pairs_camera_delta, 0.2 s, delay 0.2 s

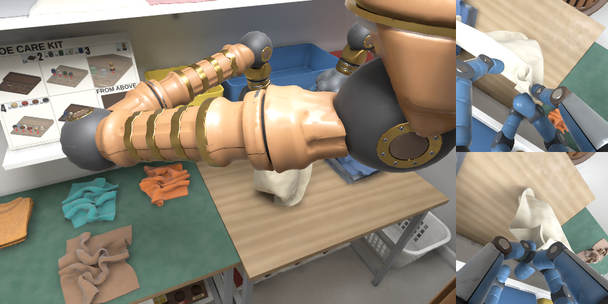R 294 -99 956, -24 74 63, -92 5 -40, 1, tips 0 -5 175, -21 0 142, 0 15 178, -72 0 179. L 113 -60 907, 17 65 74, 12 73 -67, 1, tips 0 11 181, 72 0 179, 4 -9 176, 21 0 143. Base. Camera 920, 1 -77 -64

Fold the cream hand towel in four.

R: position x=-2 y=-21 z=-11 rotation rx=-0.4 ry=-0.2 rz=+0.2 grip=-1 thumb thumb_x=+0 thumb_y=+10 thumb_z=-6 index index_x=+0 index_y=+0 index_z=+1 middle middle_x=+0 middle_y=-13 middle_z=-7 ring ring_x=+0 ring_y=+0 ring_z=+0 | L: position x=-1 y=-20 z=-12 rotation rx=-2.7 ry=-10.4 rz=-12.2 grip=-1 thumb thumb_x=+0 thumb_y=-14 thumb_z=-8 index index_x=+0 index_y=+0 index_z=+0 middle middle_x=-3 middle_y=+12 middle_z=-7 ring ring_x=+0 ring_y=+0 ring_z=+0 | base forward=+0 left=+0 turn_left=+0.0
